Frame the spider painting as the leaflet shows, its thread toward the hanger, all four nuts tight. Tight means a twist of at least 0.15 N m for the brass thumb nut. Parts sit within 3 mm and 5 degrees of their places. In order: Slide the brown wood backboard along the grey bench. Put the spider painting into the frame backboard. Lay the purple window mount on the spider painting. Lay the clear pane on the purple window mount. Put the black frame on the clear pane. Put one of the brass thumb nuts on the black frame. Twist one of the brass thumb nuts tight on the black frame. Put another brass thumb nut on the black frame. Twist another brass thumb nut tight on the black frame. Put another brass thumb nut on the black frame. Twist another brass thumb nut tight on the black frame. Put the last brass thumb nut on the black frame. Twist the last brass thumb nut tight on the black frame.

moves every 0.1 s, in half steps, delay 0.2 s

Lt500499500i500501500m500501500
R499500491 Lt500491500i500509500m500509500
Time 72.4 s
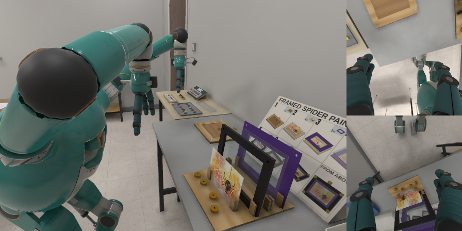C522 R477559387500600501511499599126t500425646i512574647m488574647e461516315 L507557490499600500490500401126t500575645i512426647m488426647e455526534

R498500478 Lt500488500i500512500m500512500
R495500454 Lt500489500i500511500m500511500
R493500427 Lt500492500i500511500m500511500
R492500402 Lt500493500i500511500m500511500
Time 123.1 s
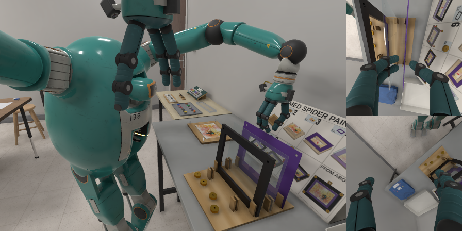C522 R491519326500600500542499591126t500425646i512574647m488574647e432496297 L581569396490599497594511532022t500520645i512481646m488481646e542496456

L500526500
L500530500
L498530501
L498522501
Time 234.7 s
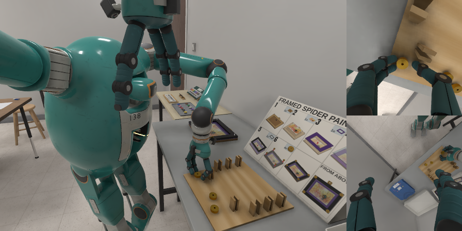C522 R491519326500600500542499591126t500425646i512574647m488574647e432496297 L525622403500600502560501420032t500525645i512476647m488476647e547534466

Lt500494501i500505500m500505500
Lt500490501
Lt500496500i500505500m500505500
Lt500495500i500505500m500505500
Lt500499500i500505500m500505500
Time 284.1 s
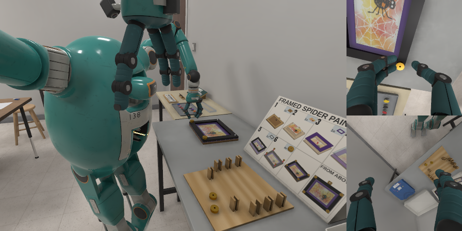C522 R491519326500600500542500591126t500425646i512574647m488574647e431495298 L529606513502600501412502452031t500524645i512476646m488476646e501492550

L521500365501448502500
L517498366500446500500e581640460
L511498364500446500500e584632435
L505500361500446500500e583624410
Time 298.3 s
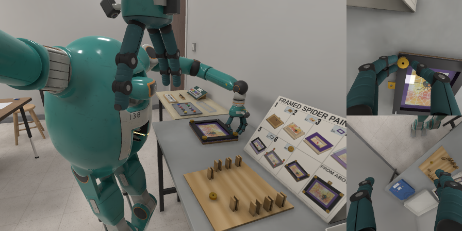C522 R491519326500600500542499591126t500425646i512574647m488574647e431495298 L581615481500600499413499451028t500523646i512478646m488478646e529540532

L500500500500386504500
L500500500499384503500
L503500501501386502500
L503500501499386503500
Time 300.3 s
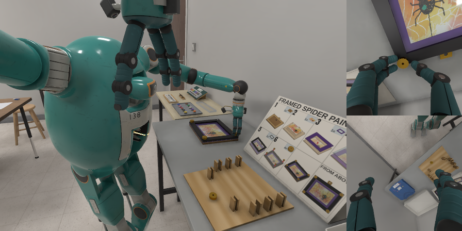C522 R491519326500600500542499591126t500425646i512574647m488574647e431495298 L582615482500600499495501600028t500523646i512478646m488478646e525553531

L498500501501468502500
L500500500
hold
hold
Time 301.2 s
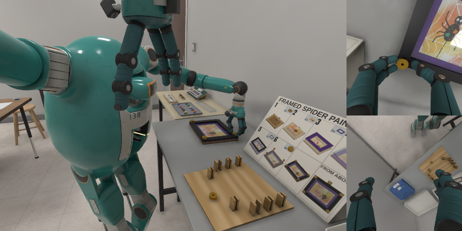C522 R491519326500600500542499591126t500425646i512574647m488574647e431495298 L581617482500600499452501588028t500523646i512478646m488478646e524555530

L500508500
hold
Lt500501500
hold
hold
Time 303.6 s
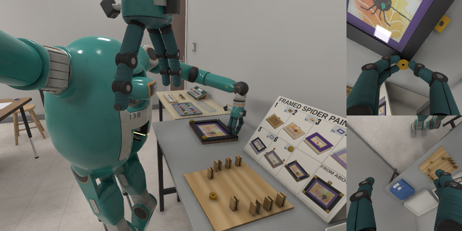C522 R491519326500600500542499591126t500425646i512574647m488574647e431495298 L582616482499600499588501548017t500517644i512483646m488483646e527548531

L499500498501608497500
L499500498501608497500
L499500498502608499500
L499500498500608500500
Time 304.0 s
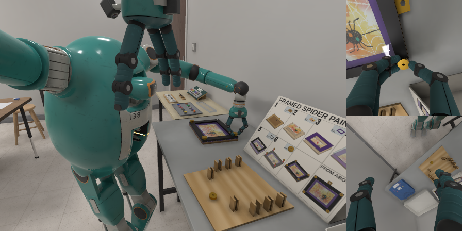C522 R491519326500600500542499591126t500425646i512574647m488574647e431495298 L582616481500600500596500471017t500518644i512484646m488484646e528545531

L499500498499608498500
L499500498499608498500
L499500498501608497500
L499500498501608497500
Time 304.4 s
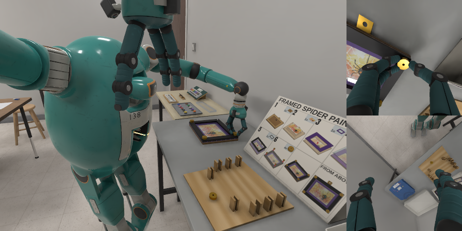C522 R491519326500600500542499591126t500425646i512574647m488574647e431495298 L582616481500600500546500411017t500518644i512484646m488484646e529543531

L499500498499608498500
L499500498499608498500
L499500498499608498500
L497500499501608497500
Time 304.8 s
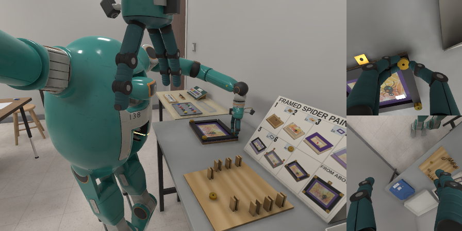C522 R491519326500600500542499591126t500425646i512574647m488574647e431495298 L582616481501600500468500405017t500518644i512484646m488484646e529541531

L498500501501608497500
L500500500500608500500
L500500500500608500500
L500500500501608497500
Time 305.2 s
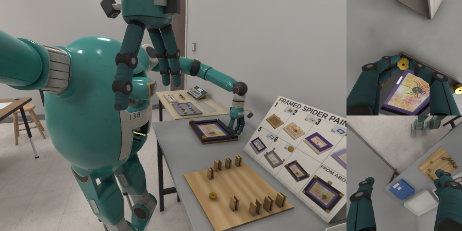C522 R491519326500600500542500591126t500425646i512574647m488574647e431495298 L581616481501600500410500457017t500518644i512484646m488484646e530539531

L500500500501608497500
L500500500499610498500
L501500502500600500500
L501500502500564500500
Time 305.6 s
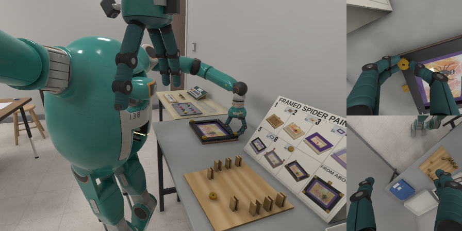C522 R491519326500600500542500591126t500425646i512574647m488574647e431495298 L581616481501600499406501535017t500518644i512484646m488484646e530538531

Li500505498m500505498
Lt500494498i500504499m500504499
hold
Lt500496499i500503499m500503499
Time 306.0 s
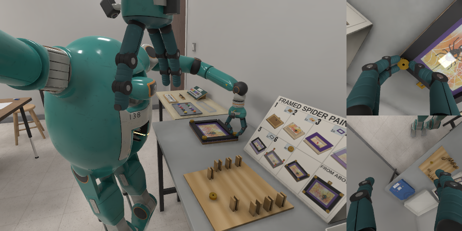C522 R491519326500600500542499591126t500425646i512574647m488574647e431495298 L581616481500600499420501559018t500518644i512483646m488483646e530537531

Lt500498500i500501500m500501500
L500500500500498500500t500501500i500499500m500499500
L500498500500496500500t500502500i500498500m500498500
L500498500500492500500t500503500i500497500m500497500
L500496500500474500500
L500496500501450502500i500497500m500497500
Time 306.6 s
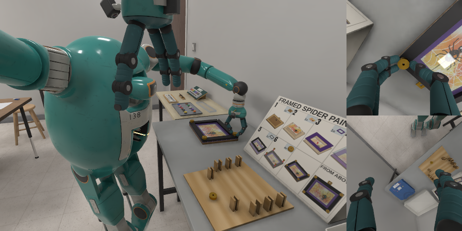C522 R491519326500600500542499591126t500425646i512574647m488574647e431496298 L581616481500600499418501557022t500520645i512481647m488481647e530537531

L499496498501420502500t500501500
L499496498499396503500t500501500i500498500m500498500
L499498498499386503500t500502500
L502500499499382503500i500499500
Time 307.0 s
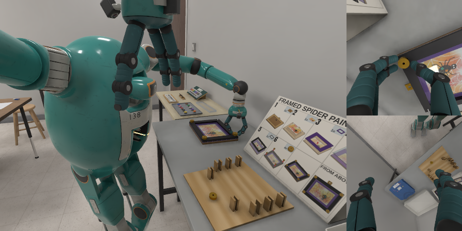C522 R491519326500600500542499591126t500425646i512574647m488574647e431495298 L581615481500600499400500505026t500522645i512479647m488478647e530538532

L502500499501382502500
L500500500501382502500e497514499
L500500500499384503500
L501502502499382503500
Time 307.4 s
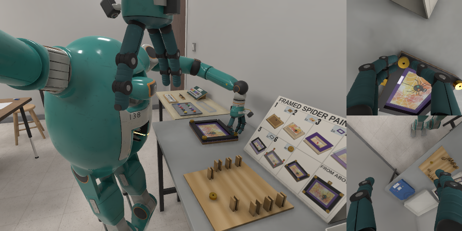C522 R491519326500600500542499591126t500425646i512574647m488574647e431496298 L581615481500600500432500427029t500523645i512478647m488478647e530540531

L503500501499382503500
L502500499499382503500
L502500499499382503500
L501500502499382503500
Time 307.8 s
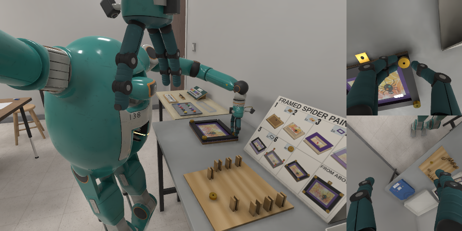C522 R491519326500600500542499591126t500425646i512574647m488574647e431496298 L582615481500600499512499401029t500523645i512478647m488478647e529542531

L501500502499382503500
L499500503500382504500
L501500502500382504500
L501500502501382502500
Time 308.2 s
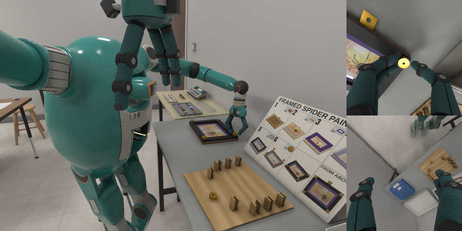C522 R491519326500600500542499591126t500425646i512574647m488574647e431496298 L582615481500600498583500445029t500523645i512478647m488478647e528543531

L499500503501382502500
L499500503499382503500
L498500501499382503500
L498500501499384503500
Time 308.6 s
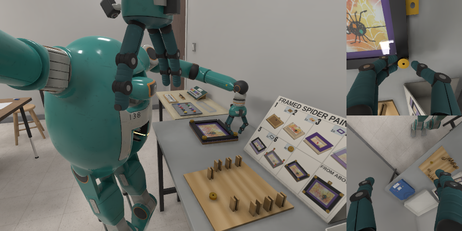C522 R491519326500600500542499591126t500425646i512574647m488574647e431496298 L582615481500600498596500529029t500523645i512478647m488478647e527545532

L498500501499382503500
L498500501499382503500
L498502501500382504500e492522495
L498504501500382504500
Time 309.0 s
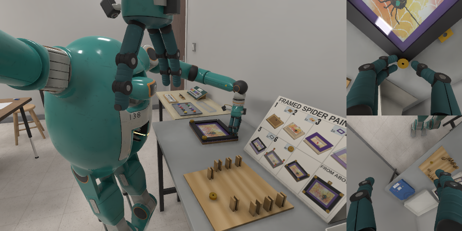C522 R491519326500600500542499591126t500425646i512574647m488574647e431496298 L582615482501600498540501592029t500523645i512478647m488478647e526548532

L499506498499384503500
L499506498501390502500
L500502500501430502500
L500500500500476500500
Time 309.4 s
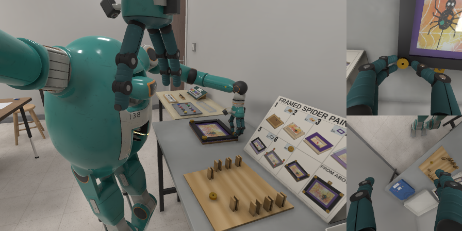C522 R491519326500600501542499591126t500425646i512574647m488574647e431495298 L581616482500600499457501590029t500523645i512478647m488478647e525553531

hold
hold
L500500500500500500500t500501500
L497500499t500497499i500503499m500503499
Lt500498500i500503500m500503500
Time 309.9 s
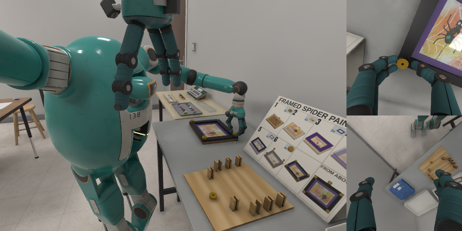C522 R491519326500600500542499591126t500425646i512574647m488574647e431495298 L581616482500600499447501585029t500524645i512478647m488478647e525553531

Lt500497501i500505500m500505500
Lt500497501m500499500
Lt500496501i500505500
Lt500495500i500499500
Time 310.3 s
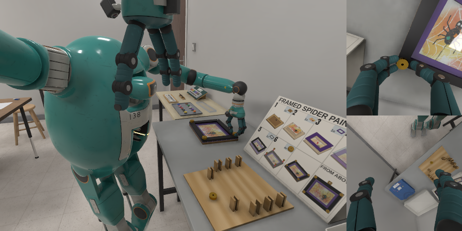C522 R491519326500600500542499591126t500425646i512574647m488574647e431495298 L581616481500600499447501585023t500521645i512481647m488480647e525553531

Lt500498499i500502499m500503499
Lt500496498i500505498m500506499
Lt500495498i500507498m500507499
Lt500498499i500504499m500504499
L501500502500504500500t500497499i500504499m500504499
L501500502500526500500t500496499i500505499m500505499
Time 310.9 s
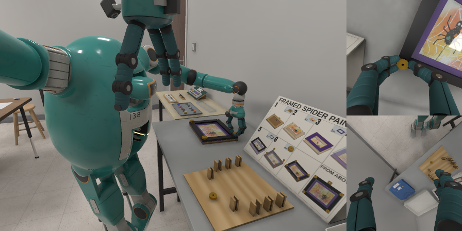C522 R491519326500600500542499591126t500425646i512574647m488574647e431495298 L581616481500600499447501585018t500517645i512483646m488480646e525553531

L501500502500554500500t500494498
L501500502501582497500i500506498
L501500502501598497500t500493498i500507498m500507498
L500500500501606497500
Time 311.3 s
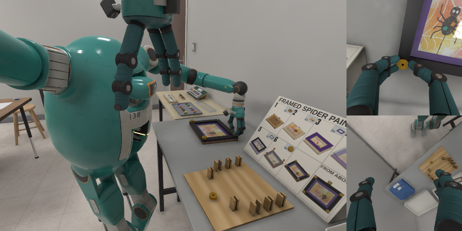C522 R491519326500600500542499591126t500425646i512574647m488574647e431495298 L581616482500600499482501598018t500516645i512483647m488481646e525551531

L500500500501610497500t500494498m500506498
L502500499502610499500
L502500499502608499500t500492497i500507498m500507498
L502500499499608498500t500493497i500506498m500506498
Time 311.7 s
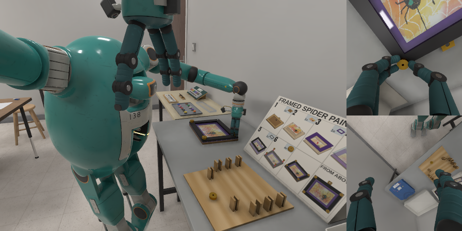C522 R491519326500600500542500591126t500425646i512574647m488574647e431495298 L582616482500600499558500582017t500517645i512484646m488482646e527548531

L499500498499610498500
L499500498501610497500t500492497
L499500498501610497500t500491496i500506498
L501500497501608497500t500490496i500507498m500507498
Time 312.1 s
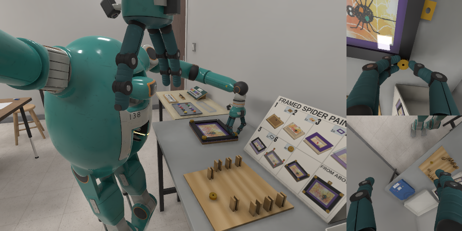C522 R491519326500600500542500591126t500425646i512574647m488574647e431495298 L582616481500600499599500514017t500517645i512484646m488482646e528545531

L501498497501608497500
L499498498501610497500
L499500498501610497500
L499500498501610497500
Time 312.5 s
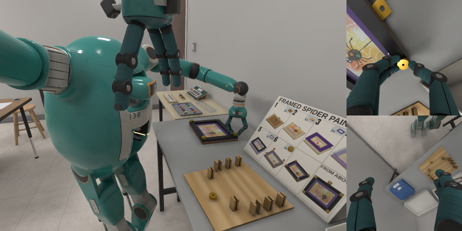C522 R491519326500600500542500591126t500425646i512574647m488574647e431495298 L582616481500600500579499439017t500517645i512484646m488482646e529543531

L497498499501608497500
L497498499501610497500
L498500501501610497500
L498500501501608497500
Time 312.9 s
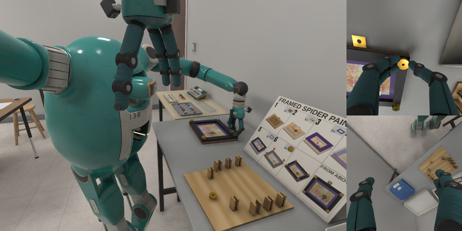C522 R491519326500600500542499591126t500425646i512574647m488574647e431495298 L581616481501600500509500400017t500517645i512484646m488483646e529541531

L498498501502608499500
L498498501500610500500
L500500500499610498500
L500498500501610497500
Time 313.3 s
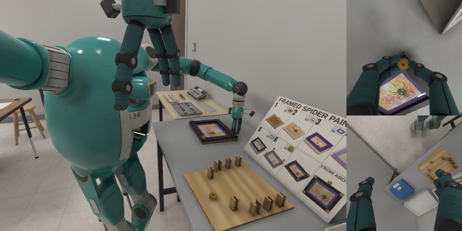C522 R491519326500600500542499591126t500425646i512574647m488574647e431495298 L581616481500600500435500424017t500517645i512484646m488482646e530539531

L499498503501608497500
L501500502499608498500
L501500502501610497500
L500498500501610497500
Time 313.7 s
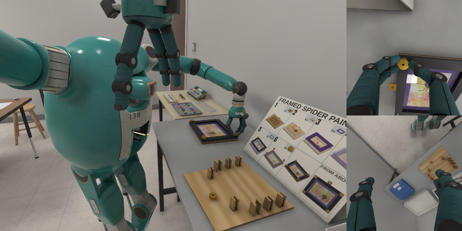C522 R491519326500600500542499591126t500425646i512574647m488574647e431495298 L581616481501600499400501495017t500517645i512484646m488482646e530538532

L500498500502602499500
L502498499500564500500
L502498499500524500500
hold
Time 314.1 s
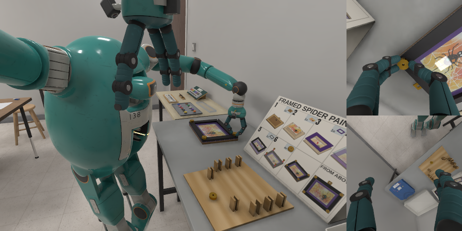C522 R491519326500600500542500591126t500425646i512574647m488574647e431495298 L581616481500600499419501558017t500517645i512484646m488482646e530537532

hold
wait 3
L501498497
hold
hold
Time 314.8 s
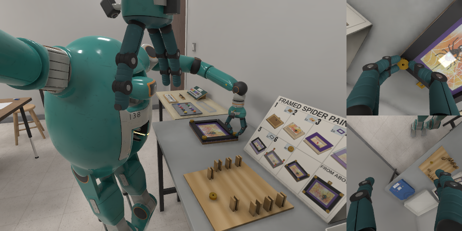C522 R491519326500600500542500591126t500425646i512574647m488574647e431495298 L581616481500600499420501560017t500517645i512484646m488482646e530537531

hold
L500498500500498500500t500495499i500503499m500504499
Lt500501500i500501500m500501500
L500498500500498500500t500501500i500498500m500498500
L500498500500492500500t500502500i500497500m500497500
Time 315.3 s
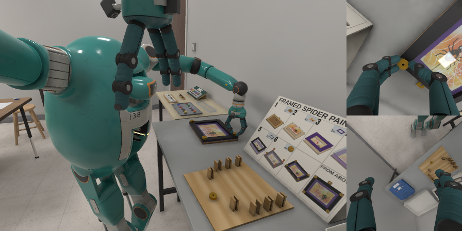C522 R491519326500600500542500591126t500425646i512574647m488574647e431495298 L581616481500600499419501559018t500518645i512484647m488482646e530537531

L500498500500474500500t500503500i500496500m500496500
L498496501500450500500
L498496501499420503500m500499500
L500498500499396503500t500501500i500497500
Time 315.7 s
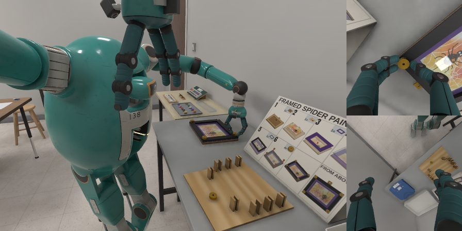C522 R491519326500600500542499591126t500425646i512574647m488574647e431495298 L581615481501600499409501542025t500521646i512480647m488478646e530537531

L501500497499386503500t500501500
L501500497499384503500t500501500m500499500
L502498499499382503500t500501500
L502500499501384502500
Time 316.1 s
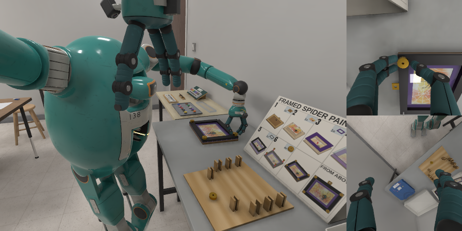C522 R491519326500600500542499591126t500425646i512574647m488574647e431495298 L581615480500600499407500463028t500523646i512478647m488478646e530538531

L502500499501382502500
L502500499499384503500
L503500501499382503500
L501500502499382503500
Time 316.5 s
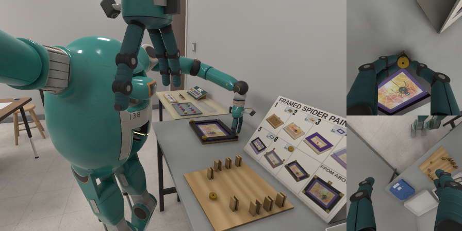C522 R491519326500600500542499591126t500425646i512574647m488574647e431495298 L582615480500600500468500405029t500523646i512477647m488477647e530540531

L501500502501382502500
L501500502501384502500e496516500
L501500502499384503500
L501500502499382503500
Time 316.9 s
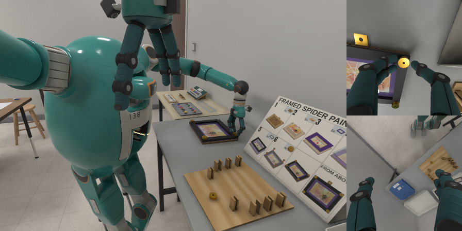C522 R491519326500600500542499591126t500425646i512574647m488574647e431495298 L582615481500600500551500414029t500523646i512477647m488477647e529542531

L501500502501382502500
L499500503501384502500
L499500503499382503500
L499500503499382503500
